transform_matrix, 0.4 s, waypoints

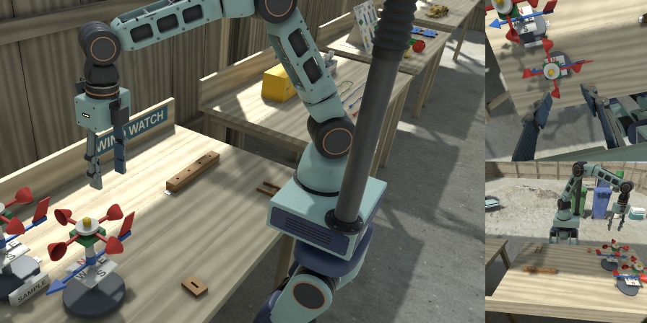R 376 407 364, 0 0 -100, 4 -100 0, 63. Base. Camera -249 1006 919, 39 -76 -52, -86 -50 9
matrix: 0.999 0.044 0.003 0.376 0.044 -0.999 -0.001 0.407 0.003 0.001 -1.000 0.364; gripper: 0.063
base: 0.000 0.000 0.000

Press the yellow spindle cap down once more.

matrix: 0.999 0.046 0.009 0.414 0.046 -0.999 0.001 0.441 0.009 -0.001 -1.000 0.304; gripper: 0.031
base: 0.000 0.000 -0.001
